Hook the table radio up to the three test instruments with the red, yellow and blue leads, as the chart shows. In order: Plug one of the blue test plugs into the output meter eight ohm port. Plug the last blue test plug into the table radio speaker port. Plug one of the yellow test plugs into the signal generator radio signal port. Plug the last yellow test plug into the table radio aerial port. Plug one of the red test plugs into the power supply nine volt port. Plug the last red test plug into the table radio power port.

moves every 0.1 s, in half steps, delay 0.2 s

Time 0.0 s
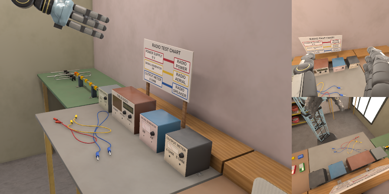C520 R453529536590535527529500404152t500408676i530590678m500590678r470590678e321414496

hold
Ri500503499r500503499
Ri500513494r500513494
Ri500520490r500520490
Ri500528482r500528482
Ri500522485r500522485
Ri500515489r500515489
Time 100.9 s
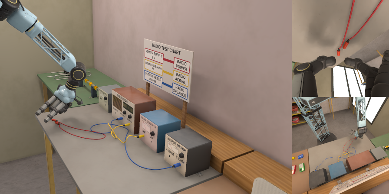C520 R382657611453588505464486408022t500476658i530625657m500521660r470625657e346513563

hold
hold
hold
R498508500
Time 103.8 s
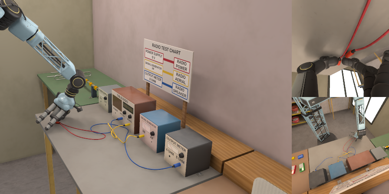C520 R380669611453588502468485406006t500484658i530625657m500513660r470625657e348523564

R500496500t500504497i500497502m500492495r500498501
R500488500t500509494i500494505m500484490r500495504
R500478500t500511493i500493506m500482488r500492507
R500476500t500507496i500492506m500490495r500492506
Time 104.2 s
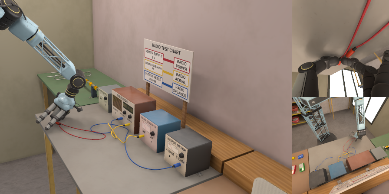C520 R380668611453588502468485406001t500485657i530623658m500510659r470623658e348522564

R500480500t500507497i500492506r500492506
Rt500508496i500492506m500489494r500492506
R500496500t500510495i500492505m500486492r500492505
Rt500511494i500492505m500484491r500492505
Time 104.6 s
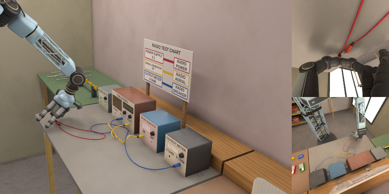C520 R380664611453588503468486406000t500488656i530614665m500506657r470614666e347519564

Rt500511494i500492505m500483490r500492505
Rt500510494i500492505m500485491r500492505
Rt500506497i500492505m500490495r500492505
Rt500502498i500491504m500496498r500491504
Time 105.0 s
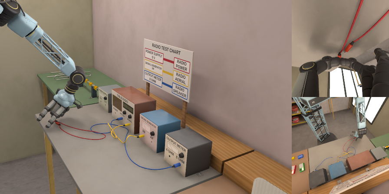C520 R380664611453588502468486406000t500489656i530606671m500506657r470606671e347519564

R500500498t500498500i500491504m500502501r500491504
Rt500498500i500498501m500503501r500499500
R500500500t500498500i500503498r500503498
Rt500497500i500510495m500504501r500510495
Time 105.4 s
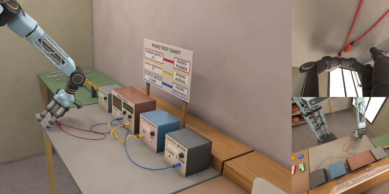C520 R380664611453588502468485406000t500487657i530594677m500507658r470594677e347519564

R500498500t500492501i500520488m500510502r500517490
Rt500489501i500521486m500513501r500523485
Ri500519486m500511501r500521485
Ri500513490
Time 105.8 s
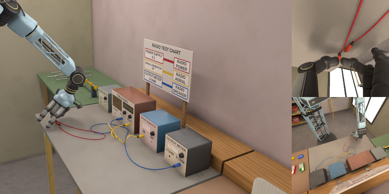C520 R380664611453588502468485406004t500484657i530604672m500512659r470603672e347519564

Rt500498500i500507495
Ri500504497
Rr500501499
R500498500
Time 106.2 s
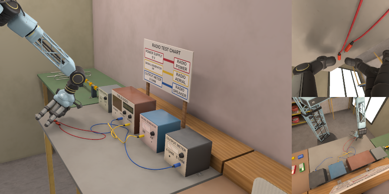C520 R380664611453588502468485406024t500475658i530625657m500522660r470624657e347519564

R500496500t500501501m500499500
R500494500t500501500
R500494500
R500494500
R500494500
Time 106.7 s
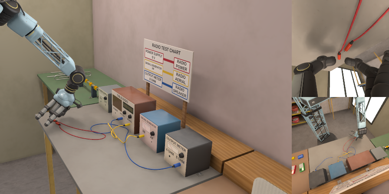C520 R380663611453588502468486406023t500476658i530625657m500522660r470625657e346518564

hold
R500496500
hold
hold
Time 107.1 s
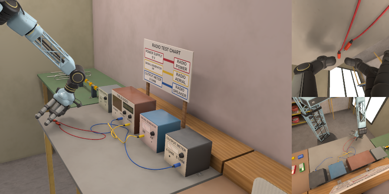C520 R380662611453588502468485406022t500476658i530625657m500522660r470625657e346517564

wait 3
R498506500500498500500
R496512500500496500500
R496520500500494500500
R496522500
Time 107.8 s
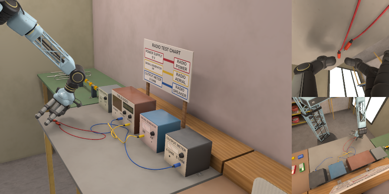C520 R380663611453588502469485406022t500476658i530625657m500522660r470625657e346518564

R498524498
R500520500
R500516500
R500510500
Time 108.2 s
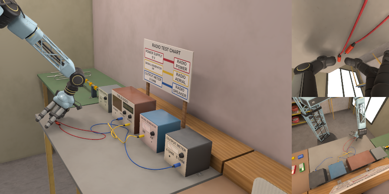C520 R379667611453588501471485405022t500476658i530625657m500522660r470625657e347522564

R500506498
hold
Rt500500501
hold
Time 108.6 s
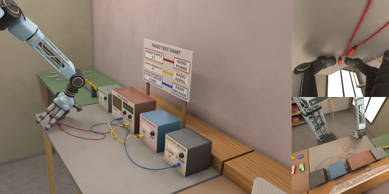C520 R379669611453588501471486405022t500476657i530625657m500522660r470625657e347523564

hold
Rt500502501m500496500
R500502496t500504501m500495500
Rm500495500
Rt500504501m500495500
Rt500503500m500495500
Rt500503500m500495500
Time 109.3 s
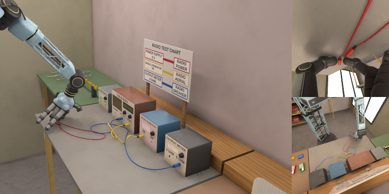C520 R379669611453588501471486405013t500480658i530625657m500516660r470625657e347523564

Rt500503500m500495500
R500502498t500504500m500495500
Rt500504500m500495500
Rt500501499i500499501m500496497r500499501
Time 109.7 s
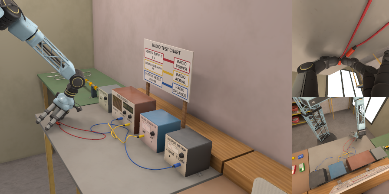C520 R379669611453588501471486405005t500483658i530625657m500511661r470625657e347523564

R500500498t500506496i500495504m500487491r500494505
R500496498t500511492i500493506m500480485r500493506
R500486500t500513492i500493506m500478485r500492506
R500478500t500512493i500492506m500482489r500492506
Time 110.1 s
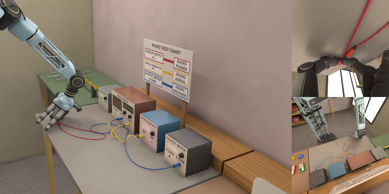C520 R379668611453588501471486405004t500483658i530621660m500511660r470620661e347523564

R498476500t500508495i500492506m500487493r500492506
R498482500t500507495i500492506m500489494r500492505
R500490500i500492505r500492505
Ri500492505r500492505
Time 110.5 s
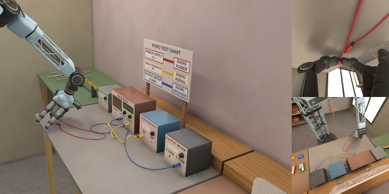C520 R379664611453588501471486405004t500483659i530612667m500510660r470611667e346519564

Ri500492505r500492505
Ri500492504r500492505
Rt500508495m500490495r500492504
hold
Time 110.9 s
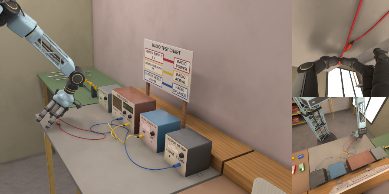C520 R379664611453588501471486405004t500483659i530603673m500510660r470602673e346519564

R500498500i500495502
R500496500r500497501
R500494500
R502490500500506500500
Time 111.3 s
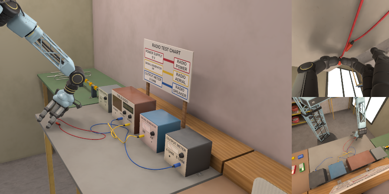C520 R379664611453588501471486405004t500483658i530596675m500511661r470596676e346519564

R504484502500512500500
R508480506500520500500
R513476511500526500500
R519476513500536500500m500488493
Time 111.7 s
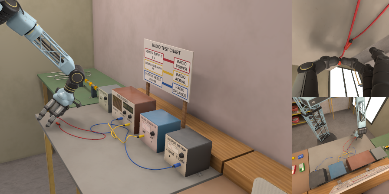C520 R380661611453588505464486408004t500483658i530595676m500511661r470594676e346515563

R523476517500544498500t500509494m500486492
R527478519500550498500t500511493m500484490
R529482521500554500500t500512492m500482488
R531486522500556500500t500513491m500480487
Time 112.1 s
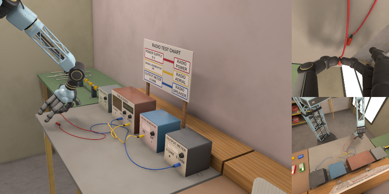C520 R384657614456589516442486420004t500483658i530595676m500511661r470594676e347511563

R531490520500556500500t500515490m500478485
R531492520498556498500
R531494522500556498500
R529498523500556498500
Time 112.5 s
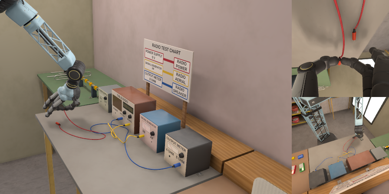C520 R391654620467589532413485453004t500484658i530595676m500511661r470594676e348504562

R529500523500556500500
R527500525500556500500e482496501
R529498525500556498500
R527498525500556498500
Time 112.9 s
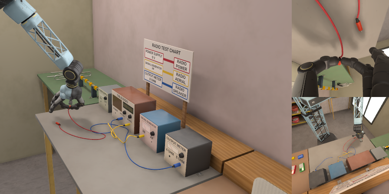C520 R398654625482589542402484491004t500484658i530595676m500511661r470594676e346502562

R529498525500556498500
R531502524500556500500
R529502527500556500500
R527504527500556498500
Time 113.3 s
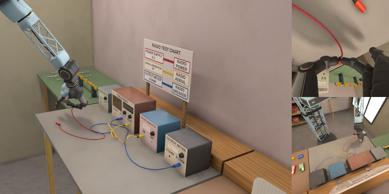C520 R404654630499589545406484530004t500484658i530595676m500511661r470594676e343501562

R527504527500554498500
R525506523498548500500
R525506521500540500500
R523506521500534498500
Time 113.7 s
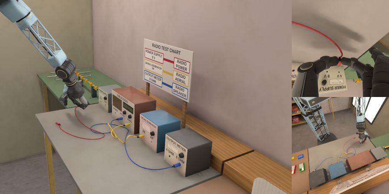C520 R409655635514589543422484560004t500484658i530595676m500511661r470594676e343501562

R521506519500530498500
R525506521500528500500e478534507
R529508521500524500500e456552510
R531510524500522500500e452566510
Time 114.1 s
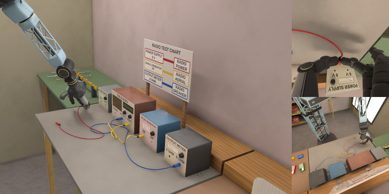C520 R415656639525590537440484578004t500484658i530595676m500511661r470594676e345504562

R535512528502518500500e468568508
R537512526502510500500e488560505
R535510522e506544502
R529508517500502498500t500514491i500499501m500479487e514532501
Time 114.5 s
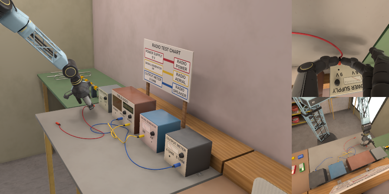C520 R422659644529590533450484585004t500484658i530595676m500511661r470594676e338518564

R523508513t500511493i500497501m500484491r500498501e514522499
R514506509t500507495m500489495r500497501e514512499
R510504503r500499501e508508500
R506500502502500500500i500501500e504502500
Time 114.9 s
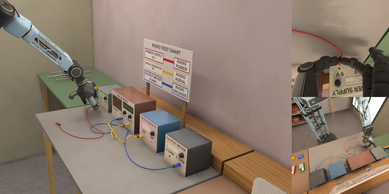C520 R427661647530590533451485586004t500484658i530593677m500511661r470593677e341523564

Rm500489493r500501499
R500498500
hold
hold
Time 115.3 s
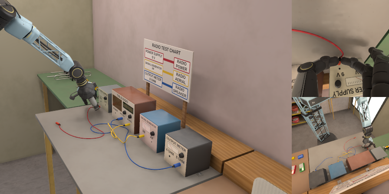C520 R428661647530589534451484585004t500484658i530594677m500511662r470593677e341524564

Ri500506497r500505498
Ri500514493r500513493
Rr500513493
Ri500513492r500513493
Ri500513491r500513492
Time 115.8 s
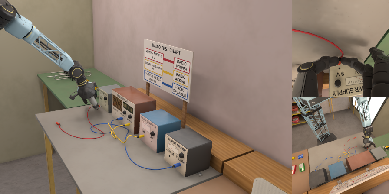C520 R428661647530589534451484586004t500484658i530599675m500511662r470597674e341524564

Ri500512491r500513491
Ri500512491r500511492
Ri500510492r500508494
Ri500508494r500505496
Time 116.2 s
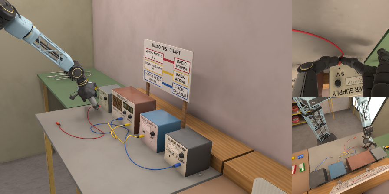C520 R428661647530589534451484586004t500484658i530617663m500511662r470616664e341524564

hold
hold
R504498502500498500500
R508496504500494500500
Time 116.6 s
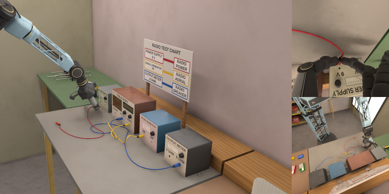C520 R428661647530589534451484586004t500484658i530625657m500511662r470622659e341524564

R516492507500492500500
R520490509502490498500
R516494509502492500500
R514500507500494500500
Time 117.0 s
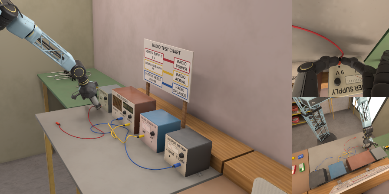C520 R430659648529589535446484583004t500484658i530624657m500511662r470622658e345523564

R510502505
R506502506
hold
hold
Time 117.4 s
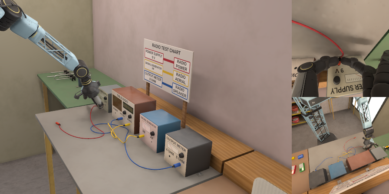C520 R433659650528589536444485581004t500484658i530624657m500511662r470622658e348524564

hold
R500500500
R502502500
R504502502
R506502504
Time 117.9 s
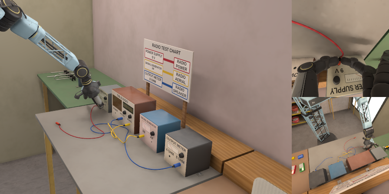C520 R433660650528589536444484581004t500484658i530624657m500511662r470622658e348524564

R506502506
R506502504
R508500504
R508498504
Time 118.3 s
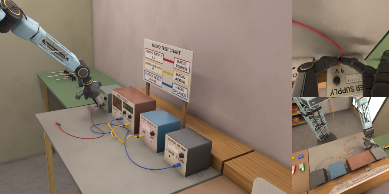C520 R434660651528589536444484581004t500484658i530624657m500511662r470622658e349526564

R508498504
R508498504
hold
hold
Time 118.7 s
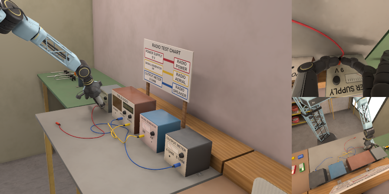C520 R434660651527589536444484581004t500484657i530624657m500511662r470622658e349527563

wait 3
R508498502
R510500501
hold
Ri500504496r500502499
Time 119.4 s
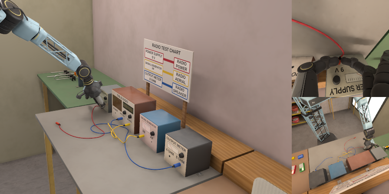C520 R436660652528589536444484581000t500487656i530624657m500506658r470622658e350527563

hold
Rr500502498
Rr500502498
hold
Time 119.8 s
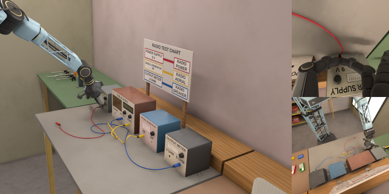C520 R436660651528589536444484581000t500487655i530625656m500506658r470624657e350527563

hold
Rt500496503i500499500m500508502r500499501
Rt500492503m500513502
Rt500491503i500501499m500513502
Ri500502498
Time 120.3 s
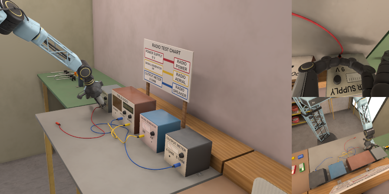C520 R436660651528589536444484581000t500486656i530624658m500508659r470625656e350527563

Rt500497500m500503500
Rt500499500i500504496
hold
hold
